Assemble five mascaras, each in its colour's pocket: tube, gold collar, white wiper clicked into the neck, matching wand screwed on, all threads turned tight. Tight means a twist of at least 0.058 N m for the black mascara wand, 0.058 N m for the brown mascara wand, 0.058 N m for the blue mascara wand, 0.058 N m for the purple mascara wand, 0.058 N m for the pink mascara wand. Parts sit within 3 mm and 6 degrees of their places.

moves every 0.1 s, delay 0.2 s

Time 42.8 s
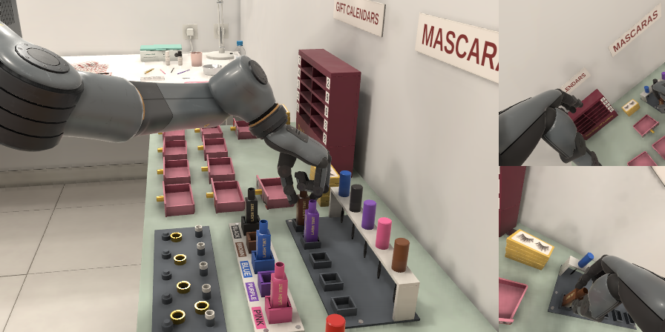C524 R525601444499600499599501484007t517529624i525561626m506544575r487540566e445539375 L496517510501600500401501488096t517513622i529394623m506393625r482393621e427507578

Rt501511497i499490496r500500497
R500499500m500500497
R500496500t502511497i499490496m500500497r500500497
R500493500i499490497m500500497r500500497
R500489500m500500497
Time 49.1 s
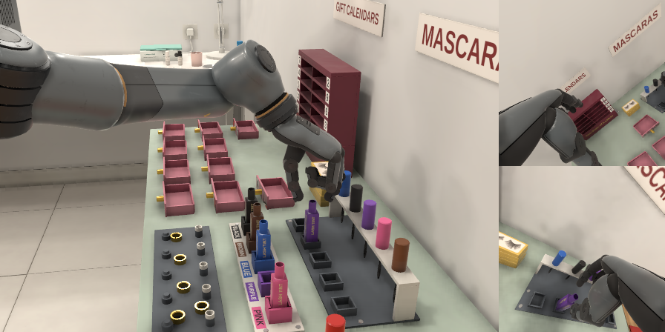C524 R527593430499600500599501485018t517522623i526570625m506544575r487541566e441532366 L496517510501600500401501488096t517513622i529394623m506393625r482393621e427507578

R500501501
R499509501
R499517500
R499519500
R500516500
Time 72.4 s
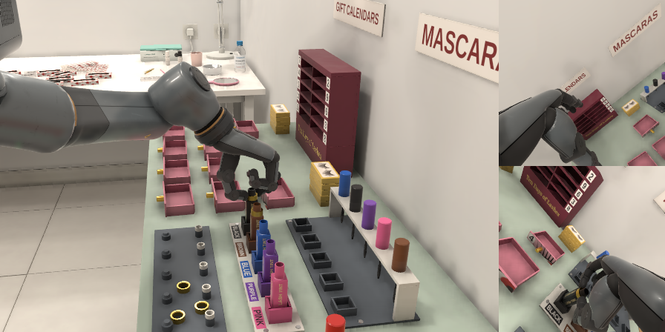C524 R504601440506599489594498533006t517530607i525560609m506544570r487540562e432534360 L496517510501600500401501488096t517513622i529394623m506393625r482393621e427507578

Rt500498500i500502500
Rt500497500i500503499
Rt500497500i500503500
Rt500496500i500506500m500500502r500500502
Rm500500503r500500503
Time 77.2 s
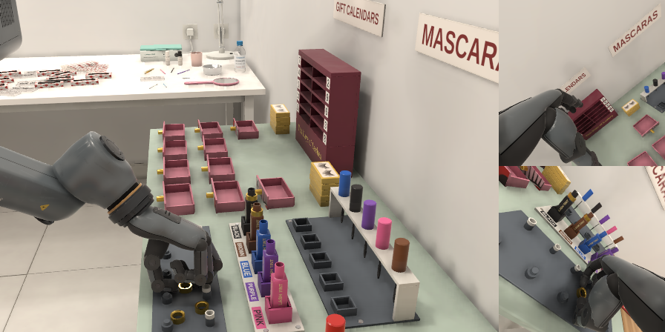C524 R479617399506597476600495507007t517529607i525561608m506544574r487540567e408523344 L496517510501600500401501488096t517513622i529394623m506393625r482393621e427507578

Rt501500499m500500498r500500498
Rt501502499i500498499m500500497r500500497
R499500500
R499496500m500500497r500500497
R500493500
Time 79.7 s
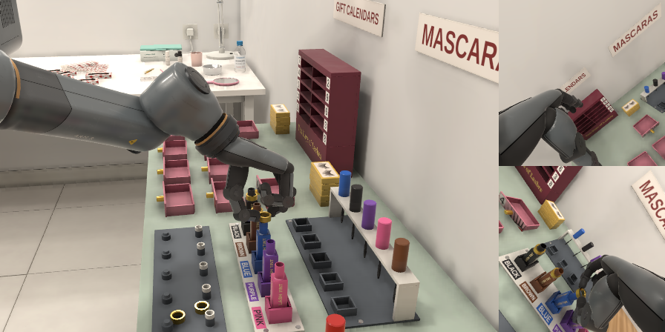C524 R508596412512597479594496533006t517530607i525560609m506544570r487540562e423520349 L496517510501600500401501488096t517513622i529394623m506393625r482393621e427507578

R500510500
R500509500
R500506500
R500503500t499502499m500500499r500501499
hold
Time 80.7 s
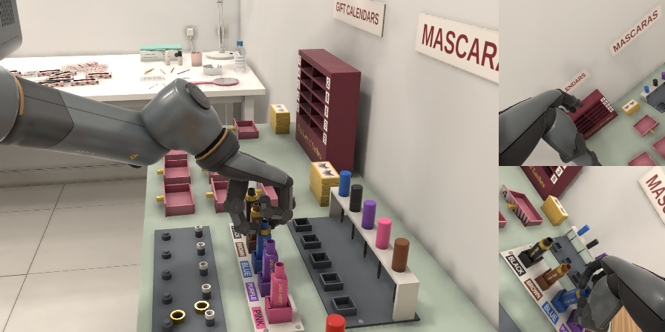C524 R508601413512597479594496533006t516530607i525560609m506544569r487541561e423524350 L496517510501600500401501488096t517513622i529394623m506393625r482393621e427507578

Rt500498500i500502500
Rt500497500i500503500
Rt500495500i500506500m500500502r500499502
Rt501497500i501506500m500500504r500499504
Rm500500504r500499504
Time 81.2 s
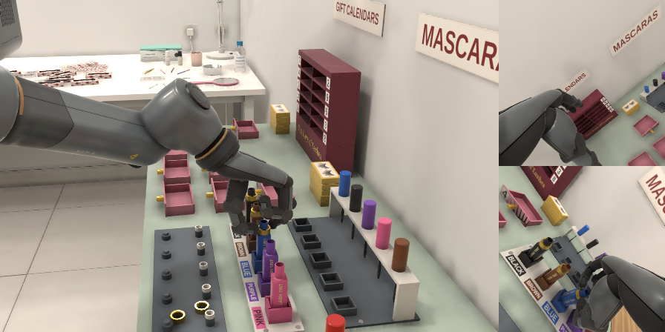C524 R508601413512597479594496533012t516526607i526564609m506544569r487541561e423523350 L496517510501600500401501488096t517513622i529394623m506393625r482393621e427507578

Rm500500503r500500503
Rm500500502r500500502
hold
R499497499501501500500m500500501
R499484498501504501500
R497472496502507501500
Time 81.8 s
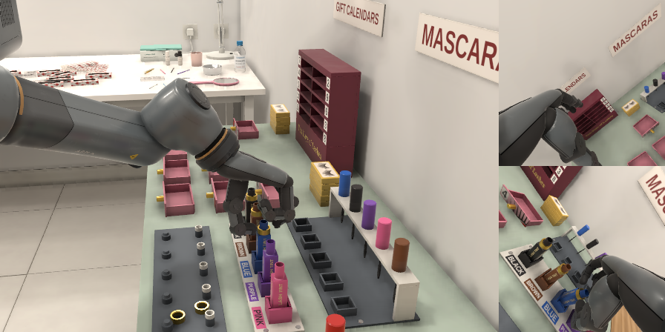C524 R508600412512597479594496533015t517524607i526568609m506544574r487540566e423523349 L496517510501600500401501488096t517513622i529394623m506393625r482393621e427507578

R489465488502509501500
R480469477502510501500
R474489469502510501500
R471513465503510502500
R472530466503510502500
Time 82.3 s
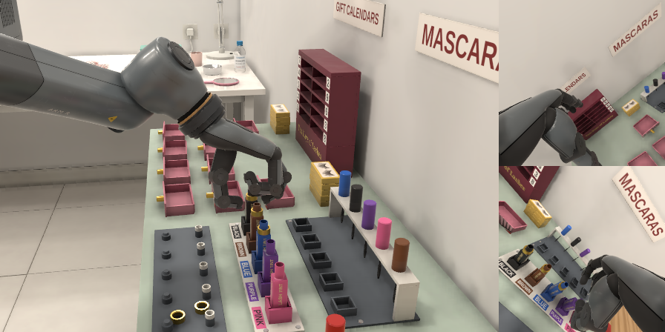C524 R500587403507598481599496516015t517524607i526568609m506544575r487540566e414509344 L496517510501600500401501488096t517513622i529394623m506393625r482393621e427507578

R475538470502510501500
R481541477502509501500
R485542482503509501500
R490536488503510500500e500520501
R495527494502510500500e502520502
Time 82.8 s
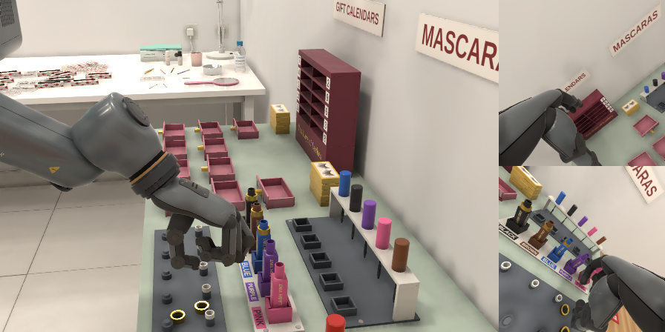C524 R488607389502599486600498498015t517524607i526568609m506544575r487540566e407511342 L496517510501600500401501488096t517513622i529394623m506393625r482393621e427507578

R499514498
hold
R500499500500500500500
R500499501
hold
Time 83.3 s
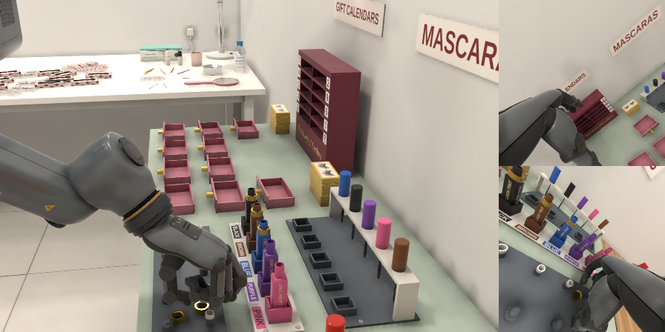C524 R486614387501599488599498489015t517524607i526568609m506544575r487540566e407516343 L496517510501600500401501488096t517513622i529394623m506393625r482393621e427507578

R500504500
R500509500
R499509500
R500507500
hold
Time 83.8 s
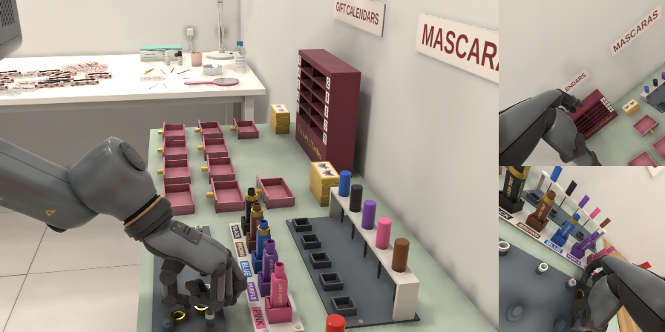C524 R486617387501599488599498489015t517524607i526568609m506544575r487540566e407518343 L496517510501600500401501488096t517513622i529394623m506393625r482393621e427507578

hold
R499502500t500500501
Ri500501501
hold
hold
R498502499t500499501i500501501
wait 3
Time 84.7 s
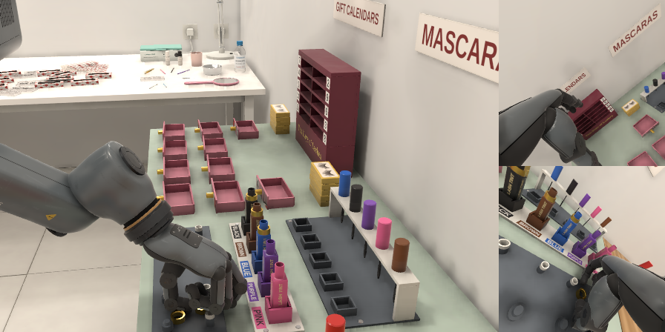C524 R486617387501599488599498489015t517525607i526568609m506544575r487540566e407519343 L496517510501600500401501488096t517513622i529394623m506393625r482393621e427507578

Rt500504500i500496500
Ri500495500
R499503499t500504500
Ri500496500
R499502499i500496501
Rt500502501i500496501
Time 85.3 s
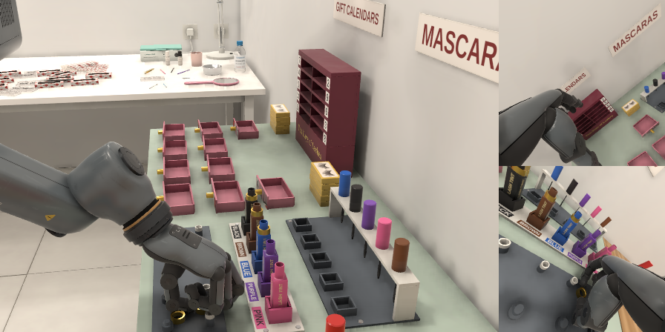C524 R486617387501599488599498489008t517529607i525563608m506544575r487540566e407519343 L496517510501600500401501488096t517513622i529394623m506393625r482393621e427507578

Rt500502501i500496501
Rt500500499i500499500
R499501499i500500499m500500497r500500498
R499499499t501502499i500498499r500500497
R499494500m500500497
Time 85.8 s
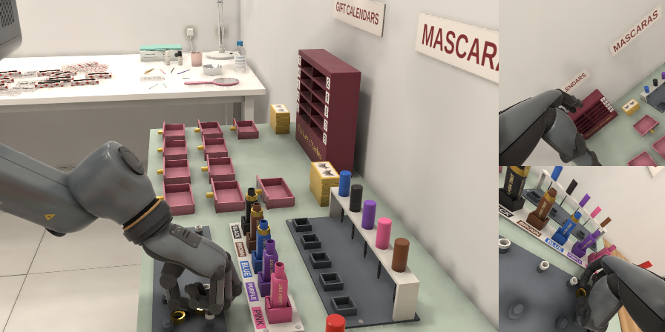C524 R486617387501599488599498489007t517529607i525560609m506544574r487540566e407518343 L496517510501600500401501488096t517513622i529394623m506393625r482393621e427507578

R500490500m500500497r500500497
R502486501500498500500r500501498
R506479502500493500500t500503499m500500498r500501498
R512472504500489500500i500498499
R518467506500488500500
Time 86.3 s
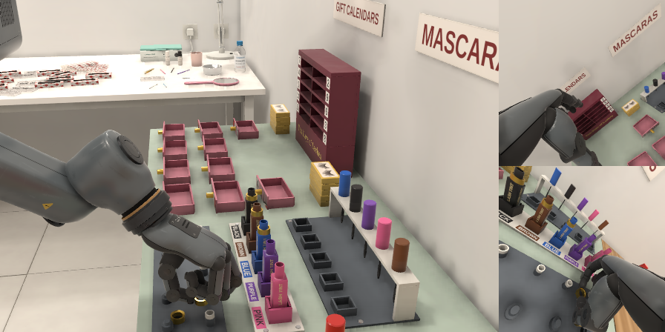C524 R487611387501599488600498494006t517530607i525560609m506544569r487541562e407513342 L496517510501600500401501488096t517513622i529394623m506393625r482393621e427507578

R523465510500489500500
R527467514500489500500
R529476517500488500500
R531487518501488500500
R528498516501489500500
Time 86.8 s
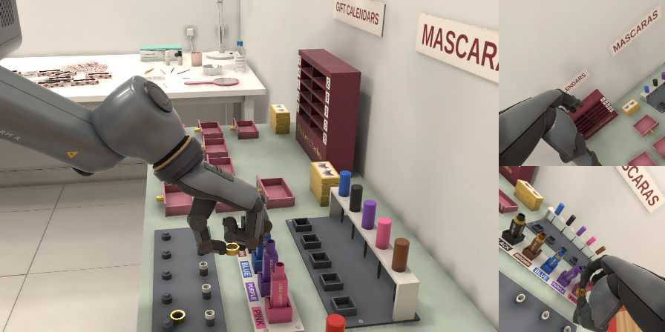C524 R500594393504599488599498516006t517530607i525560609m506544569r487541561e411506343 L496517510501600500401501488096t517513622i529394623m506393625r482393621e427507578

R522506511500489500500
R514507506500491500500e512507505
Re505500502
R501500500500499499500
hold
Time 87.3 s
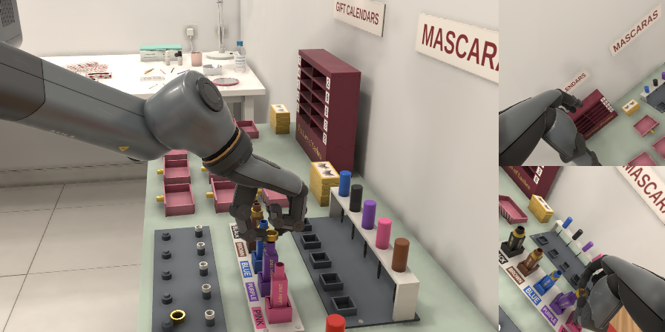C524 R510596399505599490595499532006t517530607i525560609m506544569r487541561e418511346 L496517510501600500401501488096t517513622i529394623m506393625r482393621e427507578

hold
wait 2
R499501500
R499504500
R499506500
R500509500
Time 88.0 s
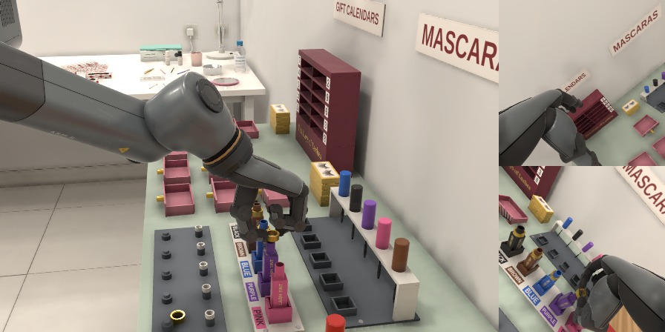C524 R510596399506599490595498533006t517530607i525560609m506544569r487541561e418512346 L496517510501600500401501488096t517513622i529394623m506393625r482393621e427507578

R500511500
R499509500
R500506500
R500503500
hold
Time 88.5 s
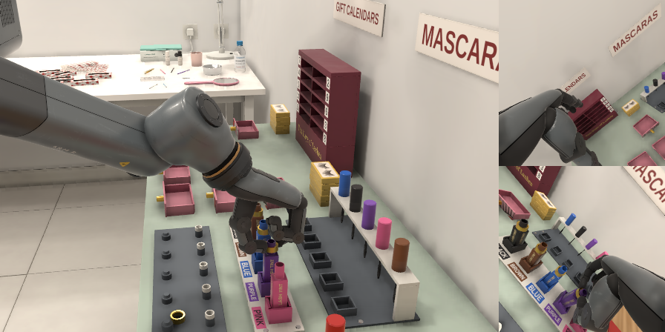C524 R510601399506599490595498532006t517530607i525560609m506544569r487541561e418515346 L496517510501600500401501488096t517513622i529394623m506393625r482393621e427507578

hold
hold
Rt501501500
R500499500t500500499i500499500
Rt500499500i500501500
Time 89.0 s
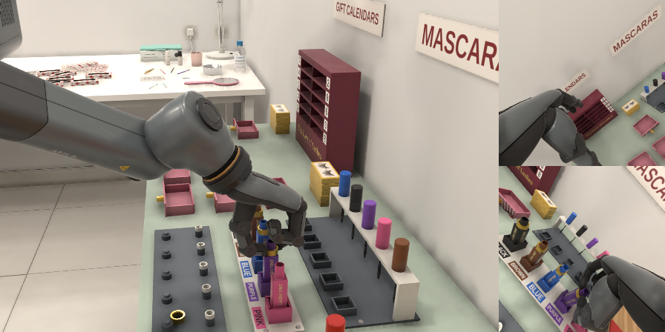C524 R510601399506599490595498532006t517530607i525560609m506544569r487541561e418515346 L496517510501600500401501488096t517513622i529394623m506393625r482393621e427507578

Rt500498500i500502500
Rt500497500i500503500
Rt500497500i500503500
Rt500496500i500506500m500500502r500500502
Rm500500504r500499504
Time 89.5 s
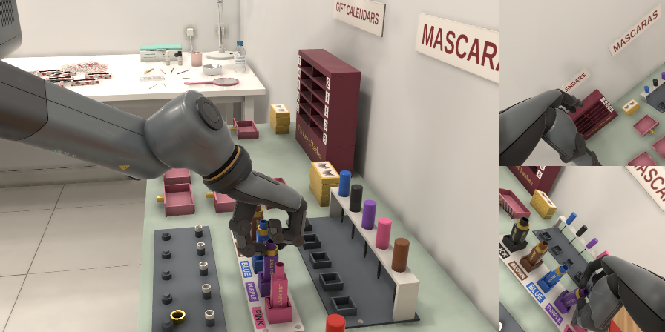C524 R510601399506599490595498532010t517527607i525562609m506544569r487541561e418515346 L496517510501600500401501488096t517513622i529394623m506393625r482393621e427507578

Ri500504500m500500504r500499504
Rm500500503
Rm500500502r500500502
R500499500
R500493500500504500500m500500501
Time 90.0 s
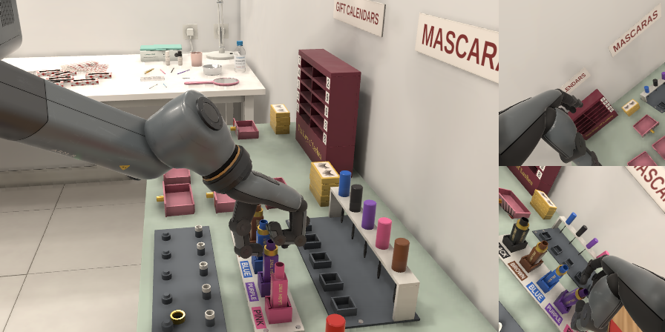C524 R510601399506599490595498532016t517524607i526568609m506544574r487540566e418515346 L496517510501600500401501488096t517513622i529394623m506393625r482393621e427507578

R499484500501512501500
R495475498502517501500
R490469495502519501500
R482475491501519501500
R473486486501519501500
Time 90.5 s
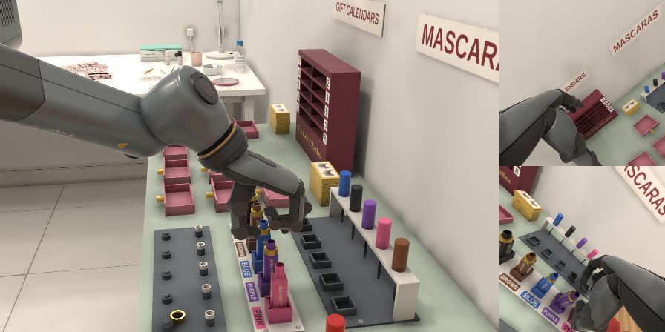C524 R508591397502600491599498511016t517524607i526568609m506544575r487540567e416510345 L496517510501600500401501488096t517513622i529394623m506393625r482393621e427507578

R469500484502519500500
R469512484502518500500
R471520485502518501500
R473524486502519501500
R475526487502519500500
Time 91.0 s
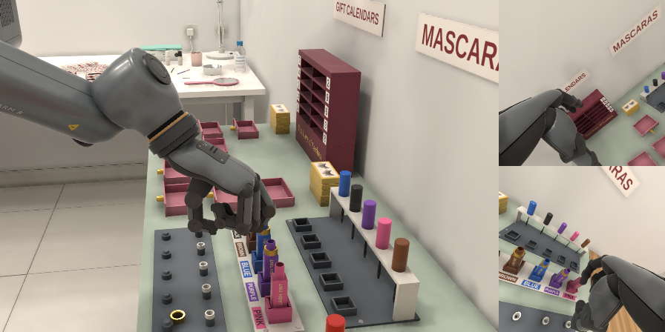C524 R492592389499600494597499475016t517524607i526568609m506544575r487540567e408503343 L496517510501600500401501488096t517513622i529394623m506393625r482393621e427507578

R476529488502518500500
R479530489502518500500e501517499
R482530491502519499500
R488526493501519499500
R492522496501519500500
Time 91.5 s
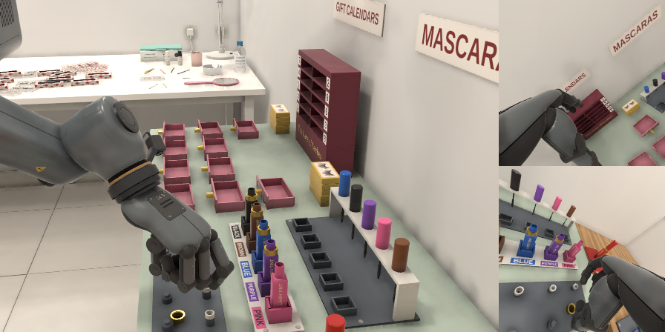C524 R480607384499600498582500443016t517524607i526568609m506544575r487540567e407510342 L496517510501600500401501488096t517513622i529394623m506393625r482393621e427507578

R496515498501515500500
hold
hold
hold
hold
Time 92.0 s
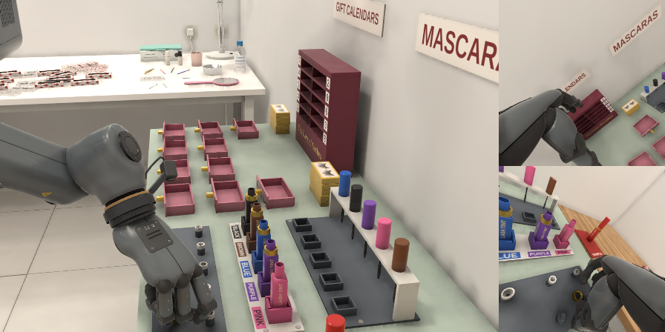C524 R478614383499600500569500428016t517524607i526568609m506544575r487540567e408519343 L496517510501600500401501488096t517513622i529394623m506393625r482393621e427507578

R500505501
R500509501
R499510500
R500507500
R500504500
hold
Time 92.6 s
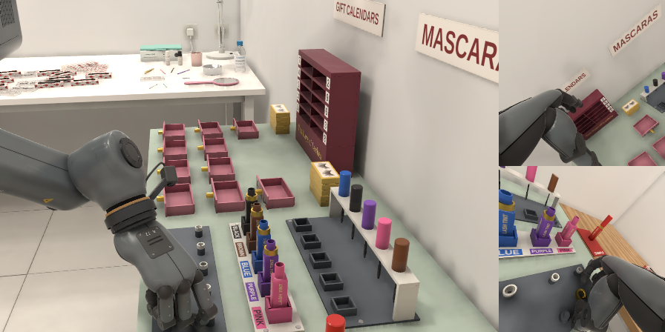C524 R478617383499600500569500428016t517524607i526568609m506544575r487540567e408522344 L496517510501600500401501488096t517513622i529394623m506393625r482393621e427507578

R499502500
R499502500500500500500
Rt501501501i500501501
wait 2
R499502499
R499502498
hold
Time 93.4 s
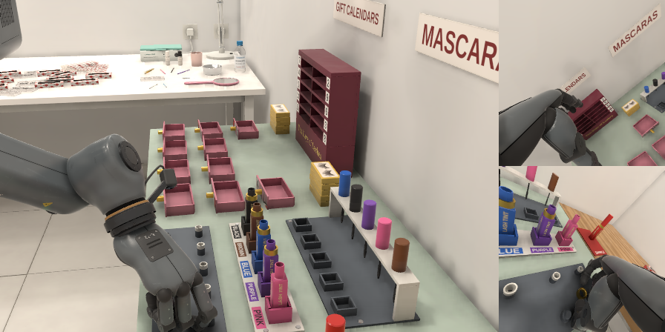C524 R478618383500600500569500428015t517525607i526568609m506544575r487540567e408522344 L496517510501600500401501488096t517513622i529394623m506393625r482393621e427507578

R499502498i500501501
hold
Rt500500501
Rt500502500i500498500
Rt499505500i499495500
hold
Ri500495500
Ri500495500
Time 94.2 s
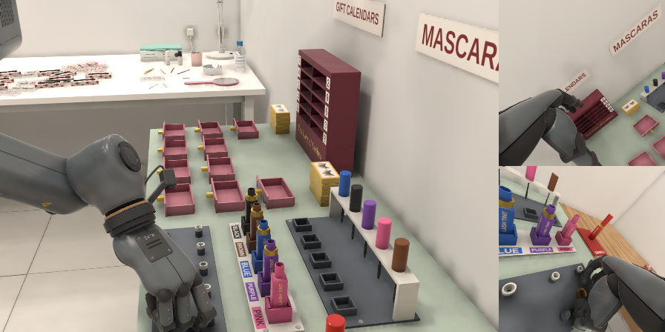C524 R478618383500600500569500428011t517527607i526565609m506544575r487540567e408521344 L496517510501600500401501488096t517513622i529394623m506393625r482393621e427507578

Rt500501500
Rt500502500
Rt500499500m500500499r500500499
Rm500500497r500500497
R499499499t501501499i500498499
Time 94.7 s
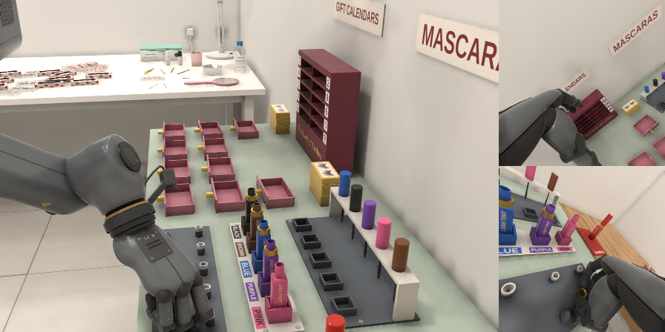C524 R478618383500600500569500428006t517530607i525561609m506544575r487540567e408521344 L496517510501600500401501488096t517513622i529394623m506393625r482393621e427507578

R498496499m500500497r500500497
R499492500m500500497
R500489501500499500500t500502500i500498500r500501498
R503483500500493500500
R506477500500487500500
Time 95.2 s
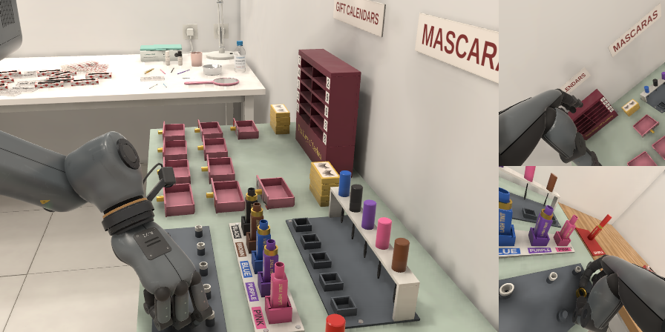C524 R477615382500600500569500428006t518530607i525560608m506544570r487540563e407519343 L496517510501600500401501488096t517513622i529394623m506393625r482393621e427507578

R514473501500483500500i500497499
R522471502500482500500
R530473503500483500500
R534477503500483500500
R537482503501483500500
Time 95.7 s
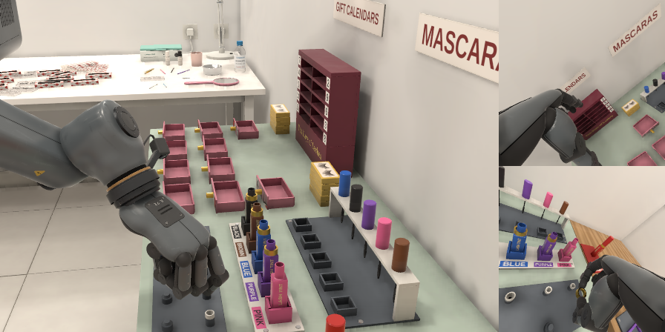C524 R485602383500600499586500449006t517529607i525559609m506544569r487541562e407506342 L496517510501600500401501488096t517513622i529394623m506393625r482393621e427507578

R538487502501483500500
R538491503500483500500
R535495503500483500500e515508504
R527500502500482499500e513505503
R519504501500484499500
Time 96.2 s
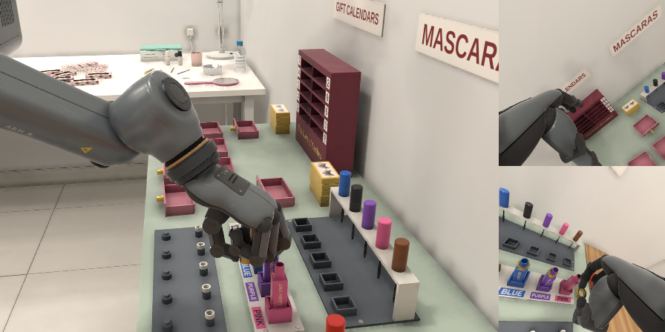C524 R505595384499600500598501479006t517529607i525559609m506544569r487541562e413508344 L496517510501600500401501488096t517513622i529394623m506393625r482393621e427507578

R508504500500490499500
R502501500
hold
hold
R500501500
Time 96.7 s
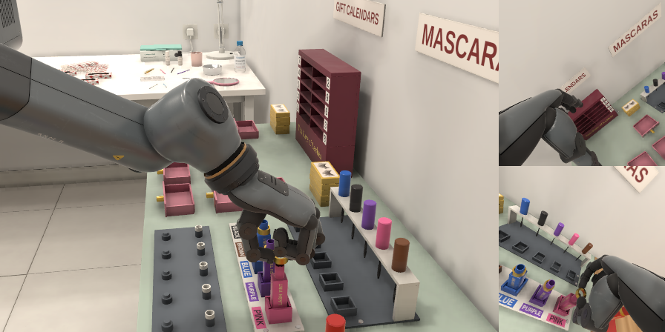C524 R512596385500600500600500498006t517529607i525559609m506544569r487541562e415509344 L496517510501600500401501488096t517513622i529394623m506393625r482393621e427507578

R500502500500500501500
R499504499
R499506499
R499509500
R500510501
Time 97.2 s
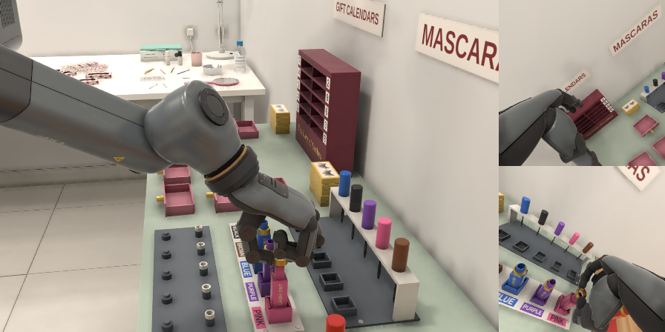C524 R512597384499600500600501498006t517529607i525559609m506544569r487541562e415510345 L496517510501600500401501488096t517513622i529394623m506393625r482393621e427507578

R500509500
R500507500
hold
hold
hold
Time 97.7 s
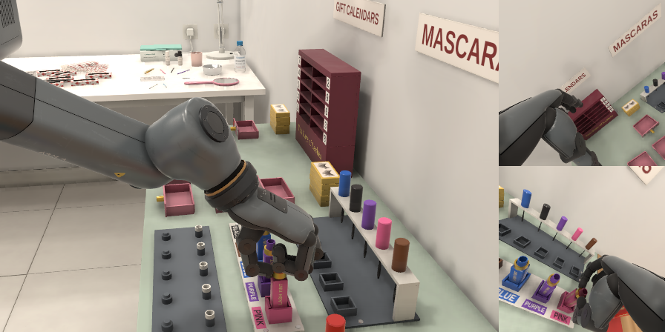C524 R512602385499600500600501498006t517529607i525559609m506544569r487541562e416513345 L496517510501600500401501488096t517513622i529394623m506393625r482393621e427507578

Rt500501500i500499500
Rt500500499i500499500
Rt500499500i500501500
R500499500t500498500i500502500
Rt500497500i500503499
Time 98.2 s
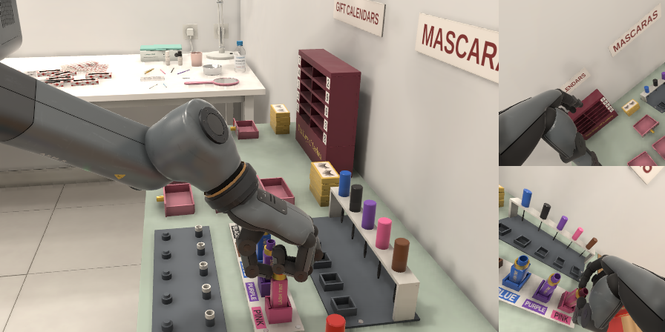C524 R512602385499600500600501498006t517529607i525560609m506544569r487541562e416513345 L496517510501600500401501488096t517513622i529394623m506393625r482393621e427507578

Rt500497500i500503500
R500500500i500505500m500500502r500500501
Rt501500500m500500503r500499503
Rm500500504r500499504
R500499500t500501500m500500503
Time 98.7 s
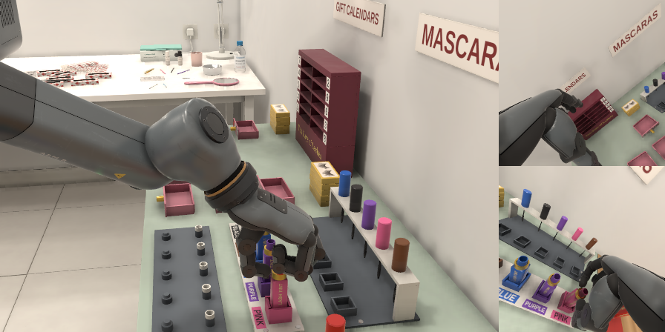C524 R512601384499600500600501498012t517525607i526565609m506544570r487541562e416513345 L496517510501600500401501488096t517513622i529394623m506393625r482393621e427507578

R499493500500499500500m500500502r500500502
R499482500500498500500
R495471499500497500500m500500501
R487465498500496500500
R477476497500496500500
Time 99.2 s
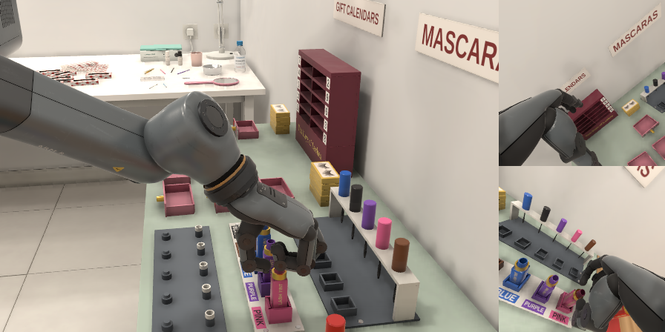C524 R512596384499600500600501500012t517526607i526566609m506544574r487540566e414507344 L496517510501600500401501488096t517513622i529394623m506393625r482393621e427507578

R469500495500496500500
R467520494500496500500
R470532495500496500500
R476537496500496501500
R481538497501496501500
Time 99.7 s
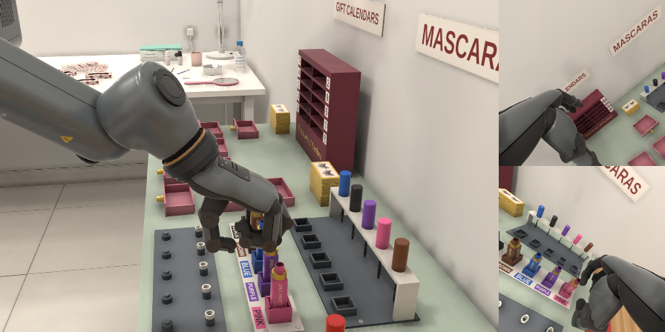C524 R498594382500600499600500507012t517526607i526566609m506544575r487540566e406497343 L496517510501600500401501488096t517513622i529394623m506393625r482393621e427507578

R487533498501496500500
R492526499500496500500
R496517500
R499507500500499500500
hold
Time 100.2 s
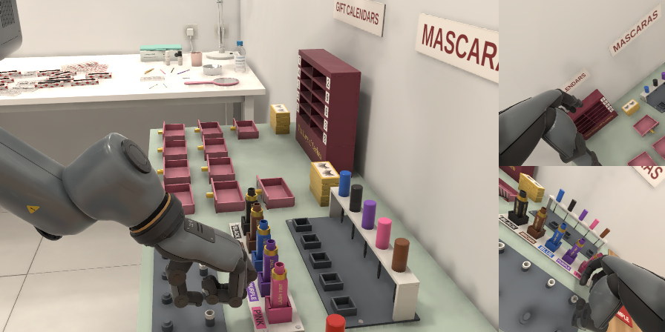C524 R490611381499600500599501514012t517526607i526566609m506544575r487540566e405507342 L496517510501600500401501488096t517513622i529394623m506393625r482393621e427507578

hold
hold
hold
R500504499
R500509499
R500509500
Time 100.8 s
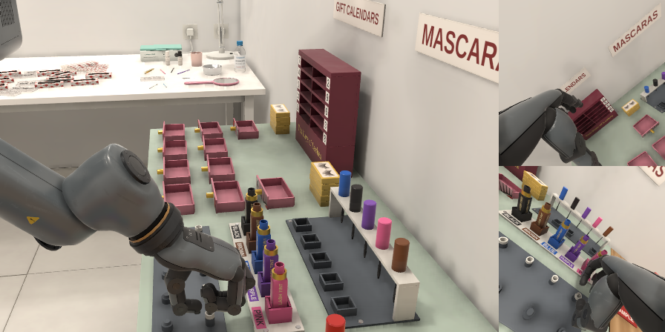C524 R490612381500600500599500515012t517526607i526566609m506544575r487540566e405508342 L496517510501600500401501488096t517513622i529394623m506393625r482393621e427507578

R500507500
hold
hold
hold
Rt500505500i499495500
